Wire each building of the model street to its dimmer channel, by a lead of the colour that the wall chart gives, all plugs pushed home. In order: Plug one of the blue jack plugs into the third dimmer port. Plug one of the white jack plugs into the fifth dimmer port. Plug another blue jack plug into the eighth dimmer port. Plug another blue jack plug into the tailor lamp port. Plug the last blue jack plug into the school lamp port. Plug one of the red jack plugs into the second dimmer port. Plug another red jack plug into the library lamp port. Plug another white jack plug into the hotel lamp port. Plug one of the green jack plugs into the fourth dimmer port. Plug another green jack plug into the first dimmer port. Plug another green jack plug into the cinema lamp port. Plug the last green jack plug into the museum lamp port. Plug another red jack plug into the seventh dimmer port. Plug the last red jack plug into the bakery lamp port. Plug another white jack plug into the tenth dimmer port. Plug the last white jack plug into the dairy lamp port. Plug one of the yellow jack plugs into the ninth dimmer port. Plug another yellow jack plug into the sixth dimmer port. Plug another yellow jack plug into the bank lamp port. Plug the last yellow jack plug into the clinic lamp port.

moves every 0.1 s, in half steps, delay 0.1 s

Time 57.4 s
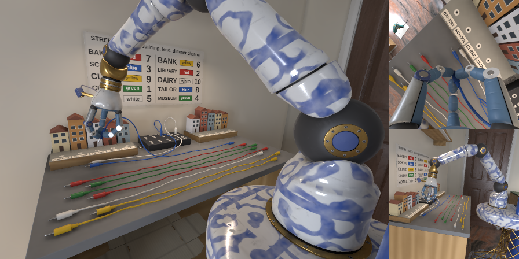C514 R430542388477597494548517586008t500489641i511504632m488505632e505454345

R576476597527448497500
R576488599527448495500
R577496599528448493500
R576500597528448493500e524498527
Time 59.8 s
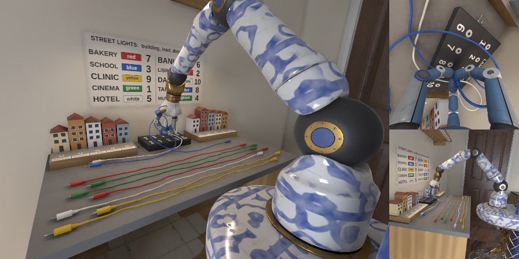C514 R472553444482595525447469579008t500489641i511504632m488505632e520455365

R501518496504500499500
R501514504
R501510506
R501508506
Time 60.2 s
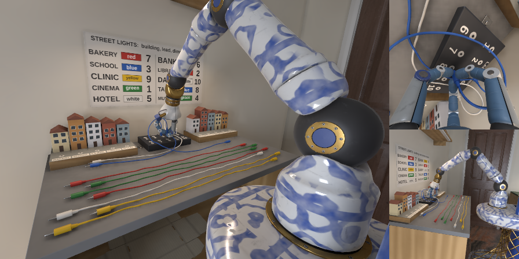C514 R472556443482594528446467578008t500489641i511504632m488505632e519456365

R501508504
R501510504
R500510502
R500510500
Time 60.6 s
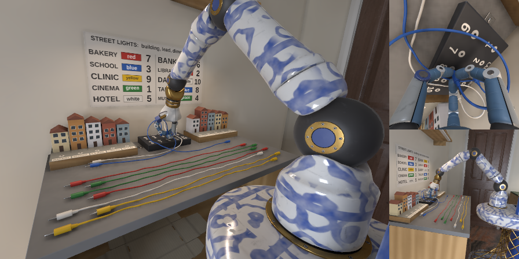C514 R472558444482594528446467578008t500489641i511504632m488505632e519457367

R500512500
R500512500
R500508500
hold
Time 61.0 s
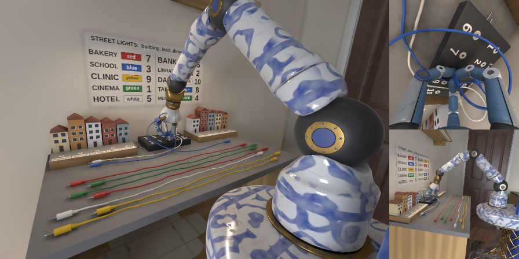C514 R472559444482594528446467578008t500489641i511505632m488505632e518457367

hold
R500502500t500502499i491497494m509497494
R500498500t500500501i499500500m501500500
Rt500499500i501500500m499500500
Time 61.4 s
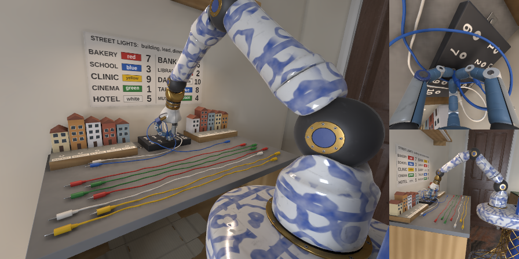C514 R472559444482594528446467578008t500489641i511504632m488505632e519457367

R500496502498500500500t500498500i501501500m499501500
R500494502494500497500t500497499i502501499m498501499
R499490504489500494500t500497499i502502499m498502499
R499482504484500489500t500492496i507505500m493505500
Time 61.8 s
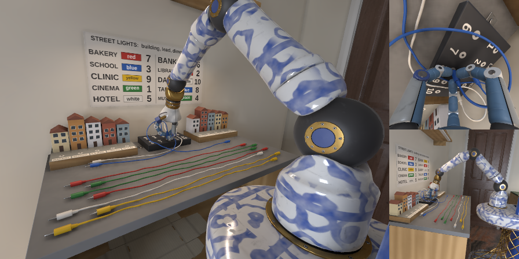C514 R472558444483595526446469578012t500487641i513505632m486505632e518458367

R499480506480500486500t500490495i509507501m491507501
R497482506482500489500t500494494i506505501m494505501
R497488504485500491500i502502500m499502500
R500494500t500501497i498500500m502500500
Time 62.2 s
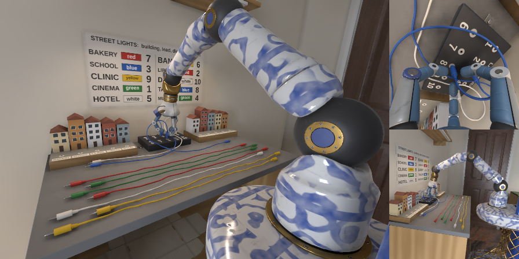C514 R472555445491599514444484581030t500478636i521511633m479511633e516463371

Ri497499500m503499500
Rt500501499i497499500m503499500
hold
Rt500502500i498499500m502499500
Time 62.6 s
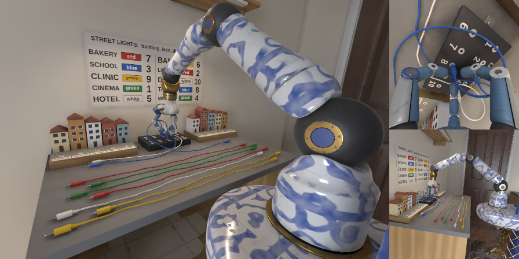C514 R472554445493599510444487582026t500479633i518510632m482511633e516465372

Rt500504500i496498500m504497500
R500498500500500498500t500504500i496498500
R500500500t500504500i496498500m504498500
Rt500504500i496497500m504498500
